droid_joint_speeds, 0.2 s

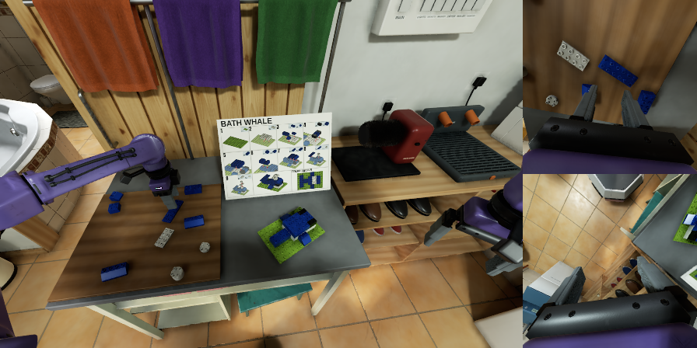R joints 151 96 52 128 43 144 -170, 350 -376 237, 0 0 -100, 50 86 0, 94. L joints 104 57 67 90 -54 -94 -16, 544 331 98, 0 -1 -100, 97 26 0, 44. Torso joints 761. Base. Camera 132 6 640, 71 5 -70, 7 -100 0

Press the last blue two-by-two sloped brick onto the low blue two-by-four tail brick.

[0.00, -0.01, 0.01, -0.01, 0.00, 0.01, 0.00, 0.00, -0.05, 0.21, 0.04, -0.44, 0.04, -0.11, -0.89, 0.53, -0.004, 0.000, 0.000, 0.00]
